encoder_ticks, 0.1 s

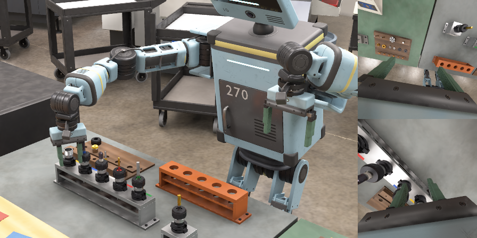R joints 101 30 -104 45 101 -80 -48, 619 -346 147, -1 1 -100, 88 -47 -1, 51. L joints 130 55 -96 89 -73 108 -144, 457 357 401, -1 -1 -100, 0 -100 1, 110. Torso joints 505. Base. Camera 1645 998 1021, -70 -59 -40, -65 76 0
3198,2391,862,2562,3195,1133,1501,51,3525,2671,951,3064,1221,3271,414,110,505,0,0,2048

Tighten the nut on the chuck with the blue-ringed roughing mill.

3199,2430,864,2592,3185,1135,1491,51,3525,2671,951,3066,1221,3272,416,110,505,0,0,2048
